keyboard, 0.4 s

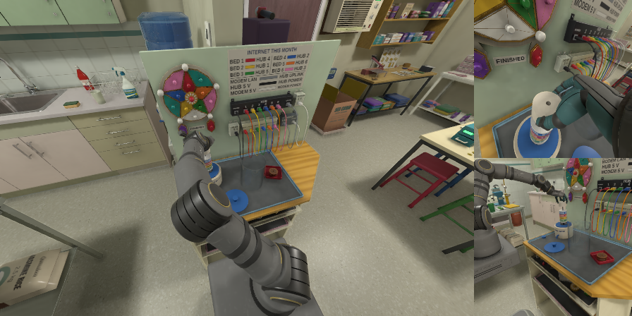R -159 496 589, -40 85 35, 67 0 75, 33, tips 13 8 104, 13 70 105, 6 38 53. Base. Head -18 44. Camera 766, 0 69 72, 100 0 0

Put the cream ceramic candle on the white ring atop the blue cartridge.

> a1 f21 s1 x15 thumb 0 -4 1 index 0 3 1
